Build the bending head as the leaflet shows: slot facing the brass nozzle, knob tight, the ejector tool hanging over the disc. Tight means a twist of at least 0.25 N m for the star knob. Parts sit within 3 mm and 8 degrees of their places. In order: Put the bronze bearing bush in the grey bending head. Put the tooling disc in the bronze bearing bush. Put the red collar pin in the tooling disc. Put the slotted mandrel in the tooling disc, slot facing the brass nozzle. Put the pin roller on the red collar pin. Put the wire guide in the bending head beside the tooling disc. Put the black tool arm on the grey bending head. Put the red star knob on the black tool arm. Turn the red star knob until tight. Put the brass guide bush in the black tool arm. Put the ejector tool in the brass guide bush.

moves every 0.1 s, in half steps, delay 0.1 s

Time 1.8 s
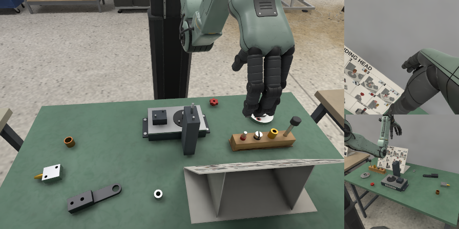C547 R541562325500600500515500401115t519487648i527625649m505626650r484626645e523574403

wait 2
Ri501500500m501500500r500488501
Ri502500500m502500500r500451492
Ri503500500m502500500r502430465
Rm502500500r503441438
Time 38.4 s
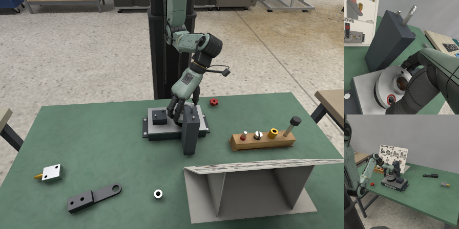C547 R516645387499600502427501432104t519496649i531619650m508618650r486552567e507610487

R500502502
R500502500
R500500500
R500496502
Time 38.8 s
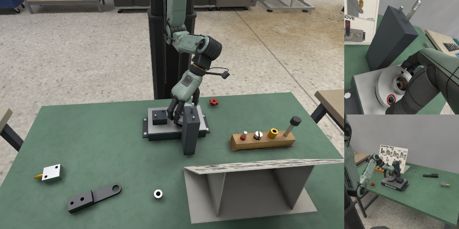C547 R516647387499600502427501432104t520496649i531619650m508618650r486552567e506610488

R500496502
hold
R500496502
R500496502
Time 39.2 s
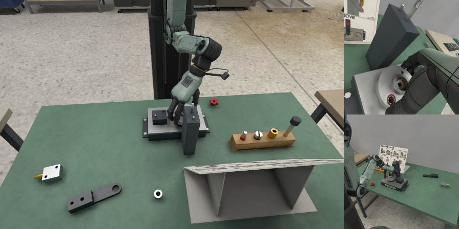C547 R516648387499600501427500432104t520496649i531619650m508618650r486552567e506610488

R500498502
R500500500
R500502502
R500502502
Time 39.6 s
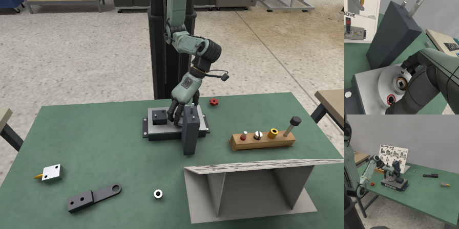C547 R516650387499600502427501432104t520496649i530619650m508618650r486552567e506610489

R500502502
R500500502
R500498502
hold
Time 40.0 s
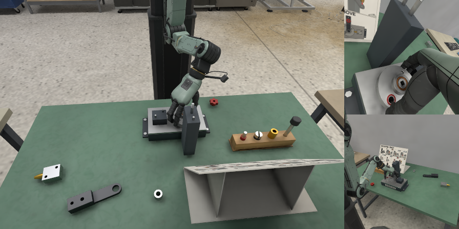C547 R516651387500600502427501432104t520496649i530619650m508618650r486552567e506610489

R500498502
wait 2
R500504502500500502500t500526501i498486502m501487500
Rt500502500i500499500m500499500
Rt500499500i500501500m500501500
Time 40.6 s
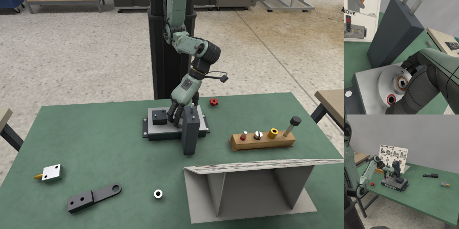C547 R516651387500600502427502432104t519496649i530620650m508618650r486552567e506610489

hold
Rt500500501i499500500m500501500
Rt500500501i500500501
Rt500497500i500501500m500504500
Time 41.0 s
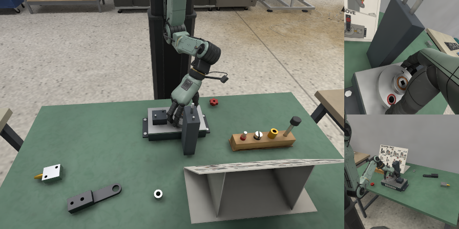C547 R516652387499600502427501432109t519493648i531622650m508620650r486552567e506610489

Rt500494498i500502500m500506500r500498505
Ri500502499m500505500r500499506
R500486500t500497499m500502500r501499506
R500466500i500501500r501499506
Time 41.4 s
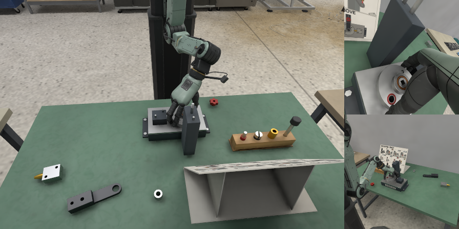C547 R516652387499600502427501432115t519488647i531625649m508626650r486550572e506610489

R500454498r500499505
R502452498r500499505
R502466498
R500486500
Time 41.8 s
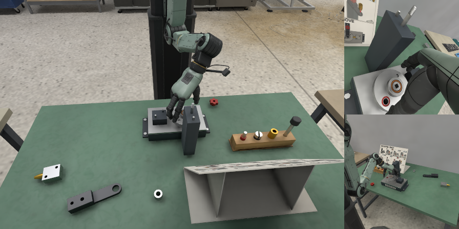C547 R517643387499600502427501432115t519487647i531626649m508626650r486549578e507611487

hold
R500500500
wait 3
R500500498
hold
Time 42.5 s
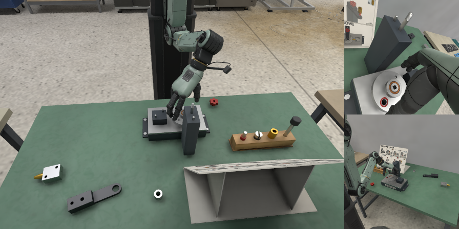C547 R517641387499600502427501432115t519487647i531626649m508626650r487549580e507611486

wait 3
Ri499500500m500495500
Ri495500500m498472496
Ri492499499m498440475
Ri491499499m500439453
